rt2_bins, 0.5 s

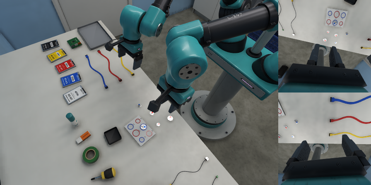R 720 -210 153, 18 3 -98, 16 -99 0, 94. L 742 97 226, 9 1 -100, 7 -100 0, 32. Camera 967 275 702, -29 -47 -83, -84 54 -1

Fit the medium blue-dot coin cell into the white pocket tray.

0 94 42 141 128 128 128 1 148 55 71 129 118 135 168
